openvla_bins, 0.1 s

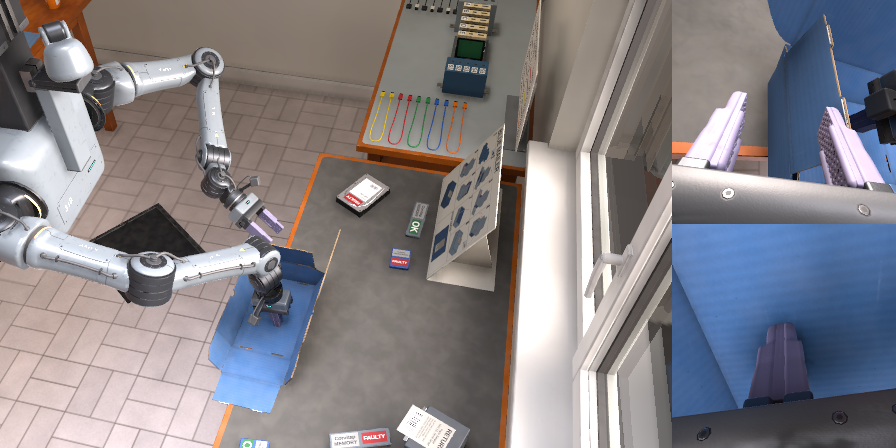R -158 261 1842, 8 65 76, -97 -12 21, 0. L -176 28 1881, 73 68 7, -38 48 -79, 60. Base. Camera 2310, 0 -67 -74

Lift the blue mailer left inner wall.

128 128 128 128 128 128 0 130 120 138 122 129 130 163 128 128 128
